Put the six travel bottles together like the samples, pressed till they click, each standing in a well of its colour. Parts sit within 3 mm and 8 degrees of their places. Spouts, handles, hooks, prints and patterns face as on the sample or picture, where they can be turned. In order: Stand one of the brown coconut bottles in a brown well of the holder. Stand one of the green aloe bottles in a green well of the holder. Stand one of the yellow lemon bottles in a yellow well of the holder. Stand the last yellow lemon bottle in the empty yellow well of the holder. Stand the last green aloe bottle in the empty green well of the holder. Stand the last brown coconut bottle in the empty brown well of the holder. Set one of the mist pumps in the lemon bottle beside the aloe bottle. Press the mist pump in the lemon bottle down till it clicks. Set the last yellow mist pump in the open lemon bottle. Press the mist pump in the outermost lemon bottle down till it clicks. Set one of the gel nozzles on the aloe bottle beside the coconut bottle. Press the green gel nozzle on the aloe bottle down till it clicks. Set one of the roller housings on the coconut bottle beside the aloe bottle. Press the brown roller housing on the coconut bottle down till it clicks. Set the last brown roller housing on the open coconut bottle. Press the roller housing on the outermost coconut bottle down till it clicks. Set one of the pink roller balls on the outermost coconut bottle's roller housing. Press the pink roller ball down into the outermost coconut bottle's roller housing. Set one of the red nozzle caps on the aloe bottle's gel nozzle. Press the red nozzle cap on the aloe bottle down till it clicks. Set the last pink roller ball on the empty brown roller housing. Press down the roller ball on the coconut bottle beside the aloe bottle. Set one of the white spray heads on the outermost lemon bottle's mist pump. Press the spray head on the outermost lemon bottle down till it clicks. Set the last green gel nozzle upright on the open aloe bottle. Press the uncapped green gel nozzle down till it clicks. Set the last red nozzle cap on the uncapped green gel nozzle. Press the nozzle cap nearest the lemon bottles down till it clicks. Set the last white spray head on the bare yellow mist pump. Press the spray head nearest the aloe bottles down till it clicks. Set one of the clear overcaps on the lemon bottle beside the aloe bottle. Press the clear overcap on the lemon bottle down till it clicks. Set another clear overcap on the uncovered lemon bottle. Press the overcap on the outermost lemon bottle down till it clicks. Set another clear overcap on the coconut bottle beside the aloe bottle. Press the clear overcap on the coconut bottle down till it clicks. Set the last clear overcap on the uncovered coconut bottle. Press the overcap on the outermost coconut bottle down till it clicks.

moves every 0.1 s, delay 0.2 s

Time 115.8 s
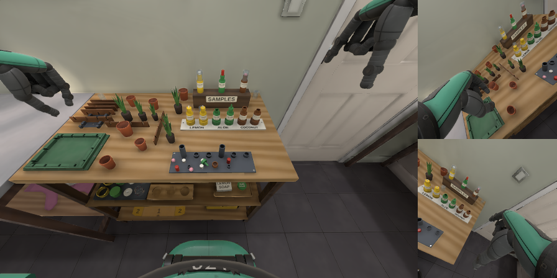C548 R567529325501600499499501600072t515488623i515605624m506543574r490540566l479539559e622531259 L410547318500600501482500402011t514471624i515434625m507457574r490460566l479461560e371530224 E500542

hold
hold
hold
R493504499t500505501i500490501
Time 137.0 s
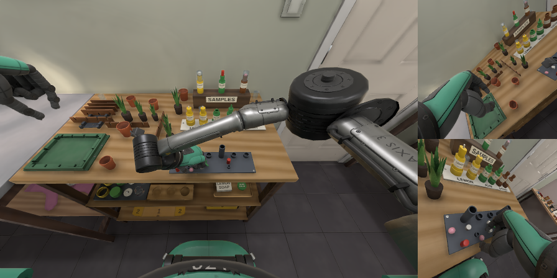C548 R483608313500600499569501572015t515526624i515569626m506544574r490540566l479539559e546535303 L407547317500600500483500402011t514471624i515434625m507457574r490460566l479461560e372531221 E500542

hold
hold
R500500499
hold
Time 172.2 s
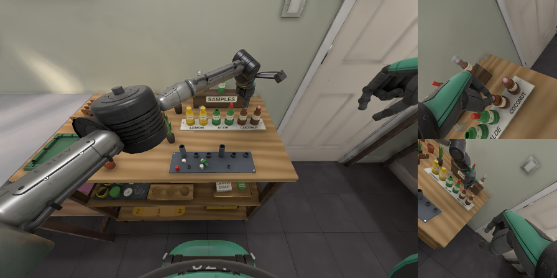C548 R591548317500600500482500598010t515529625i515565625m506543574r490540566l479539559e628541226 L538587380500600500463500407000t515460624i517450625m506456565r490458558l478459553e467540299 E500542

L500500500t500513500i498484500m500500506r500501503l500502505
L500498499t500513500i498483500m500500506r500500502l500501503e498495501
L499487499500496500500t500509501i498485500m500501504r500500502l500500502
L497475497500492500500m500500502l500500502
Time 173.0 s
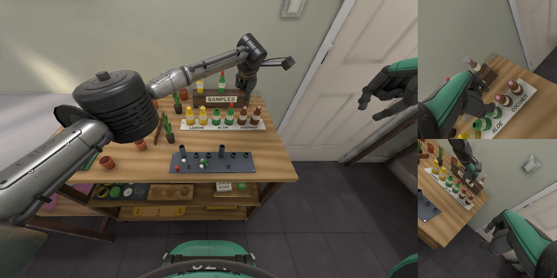C548 R591548317500600499482501598010t515529625i515565625m506543574r490540566l479539559e628541226 L535574376501600500480501402016t515474625i515431625m506456574r490459565l478460559e461532301 E500542

L469503460499480501500r500501501e463495503
L469510459499480501500
L470514460499481501500
L471517461499481500500
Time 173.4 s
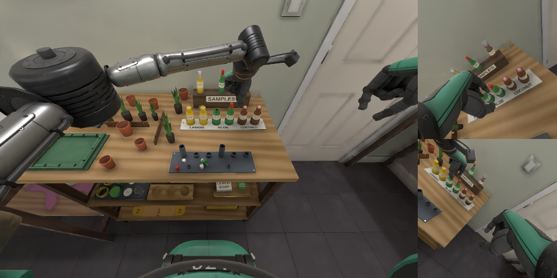C548 R591548317500600499482501598010t515529625i515565625m506543574r490540566l479539559e628541226 L521573357501600501513501401015t515474625i515433625m506456574r490460566l478460559e445528303 E500542

L471521461499480500500
L471523462498480501500e485509499
L472524463498480501500e488508499
L473526463499480501500e488500498
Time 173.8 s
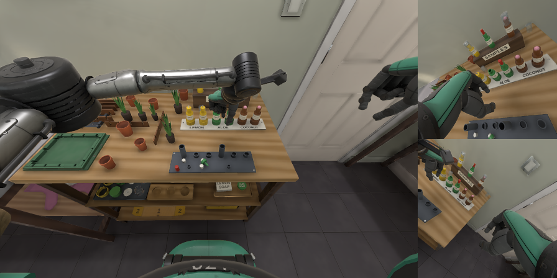C548 R591548317500600499482501598010t515529625i515565625m506543574r490540566l479539559e628541226 L511581343501600501537501407015t515474625i515433625m506456574r490460566l478460559e436532303 E500542

L474528464499481501500e491490498
L474527465499481501500e496484499
L476527468499480501500e501486500
L479526473499480501500e504489500
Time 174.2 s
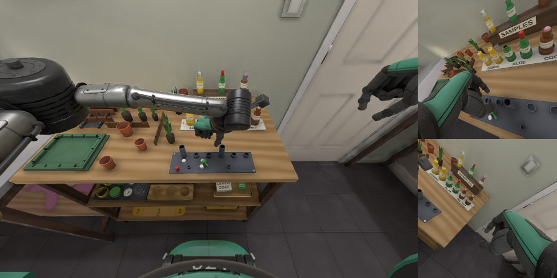C548 R591548316500600499482501598010t515529625i515565625m506543574r490540566l479539559e628540226 L498593326501600501564500424015t515474625i515433625m506456574r490460566l478460559e432529302 E500542

L484521480499480501500e508492500
L490517486499481501500e508502501
L495509493499488500500e505505501
hold
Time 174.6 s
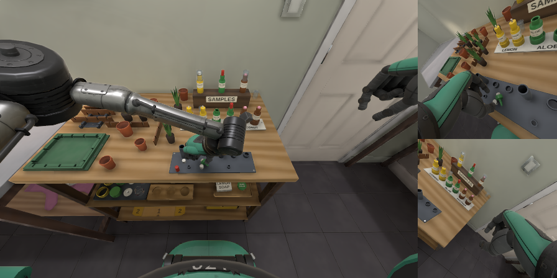C548 R591548317500600499482501598010t515529625i515565625m506543574r490540566l479539559e628541226 L493602319500600501582501442015t515474625i515433625m506456574r490460566l478460559e434527302 E500542

hold
L500500500
hold
hold
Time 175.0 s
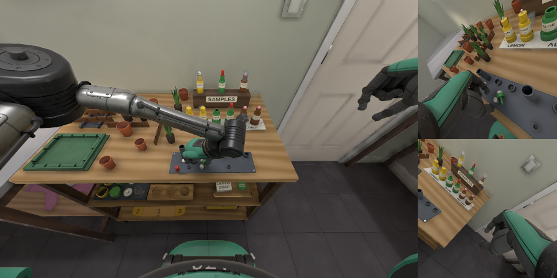C548 R591548317500600499482501598010t515529625i515565625m506543574r490540566l479539559e628541226 L492602318500600500584500445015t515474625i515433625m506456574r490460566l478460559e435527302 E500542

hold
L500501500
hold
hold
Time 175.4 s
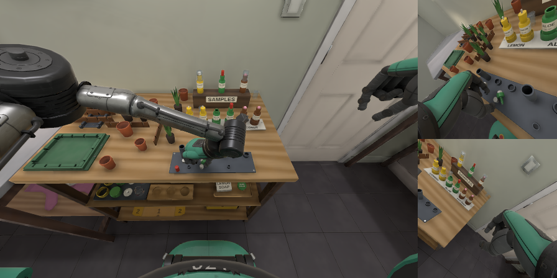C548 R591548317500600499482501598010t515529625i515565625m506543574r490540566l479539559e628541226 L492603318500600500584500445015t515474625i515433625m506456574r490460566l478460559e435527302 E500542

hold
L501505499
L501510499
L501513500
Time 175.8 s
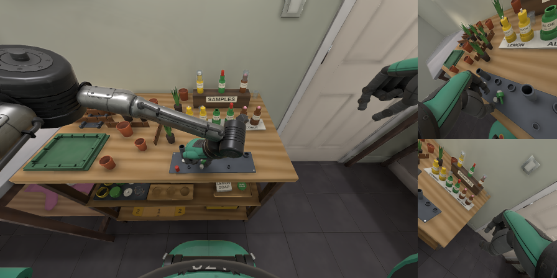C548 R591548317500600499482501598010t515529625i515565625m506543574r490540566l479539559e628541226 L492604318500600500584500445015t515474625i515433625m506456574r490460566l478460559e435528302 E500542

L500513500
L500511499
L500508500
hold
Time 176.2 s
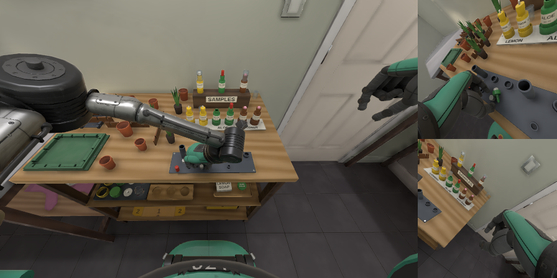C548 R591548317500600499482501598010t515529625i515565625m506543574r490540566l479539559e628541226 L493609318500600500584500445015t515474625i515433625m506456574r490460566l478460559e436531303 E500542

hold
hold
hold
hold
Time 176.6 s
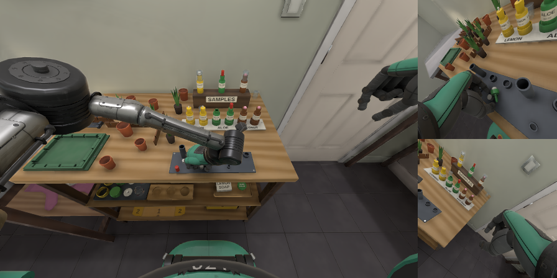C548 R591548317500600499482501598010t515529625i515565625m506543574r490540566l479539559e628541226 L493610318500600500584500445015t515474625i515433625m506456574r490460566l478460559e436532303 E500542

hold
L499499500
hold
hold
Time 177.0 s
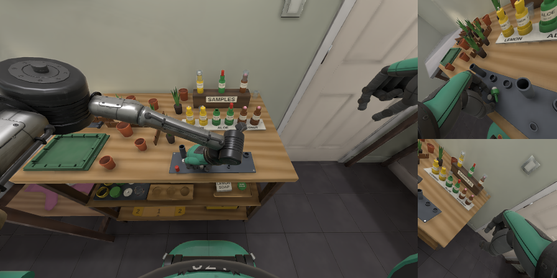C548 R591548317500600499482501598010t515529625i515565625m506543574r490540566l479539559e628541226 L492610318500600500584500445015t515474625i515433625m506456574r490460566l478460559e436532303 E500542

hold
Lt500494500i500505500
hold
Lt500494500i500505500
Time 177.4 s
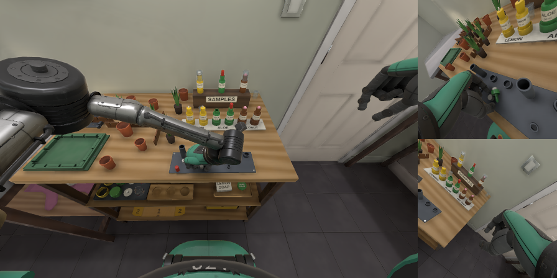C548 R591548317500600499482501598010t515529625i515565625m506543574r490540566l479539559e628541226 L492610318500600500584500445013t515473625i515434625m506456574r490460566l478460559e436531303 E500542

Lt500495500i501505500
Lt500495500i501505500
Lt500495500i501505500
Lt500496498i500504498r500500499
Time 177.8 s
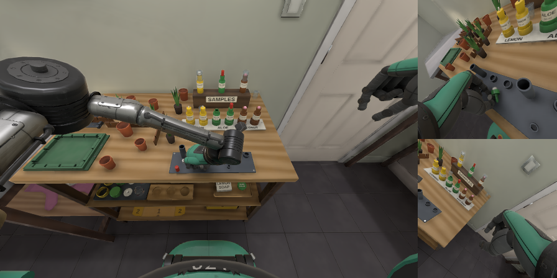C548 R591548317500600499482501598010t515529625i515565625m506543574r490540566l479539559e628541226 L492610318500600500584500445003t515466625i516440626m506456574r490460566l478460559e436531303 E500542

Lt500494498i500506498m500500497r500500497l501500498
L500493500t501492498i501507498
L500479500m500500497r500500497l501500497
L498469508i501507498m500500497r500500497
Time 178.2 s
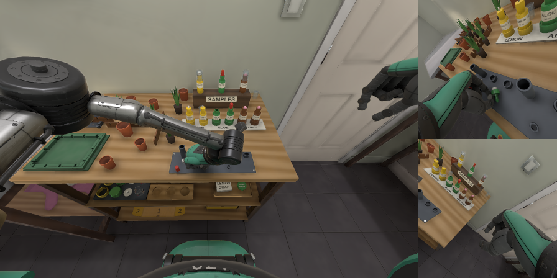C548 R591548317500600499482501598010t515529625i515565625m506543574r490540566l479539559e628541226 L492609318500600500584500445002t515465625i516441626m506456572r491460564l479460558e436531303 E500542

L494467521500501500500m500500497l500500498e491478497
L491472534e492469495
L489477543500502500500m500500497r499499498l500499498e494474495
L489480547e494484496
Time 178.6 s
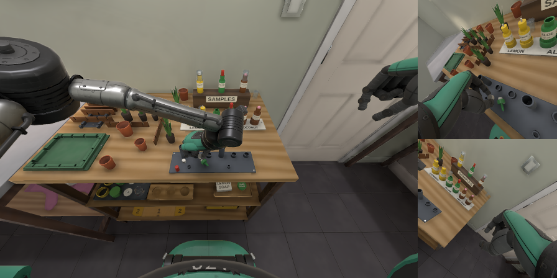C548 R591548317500600499482501598010t515529625i515565625m506543574r490540566l479539559e628541226 L490596326500600500583500444002t515465625i516441626m507456569r491460561l479460555e432522301 E500542

L488483547500502500500
L488483548
L487484549500502500500r500499499
L488486549
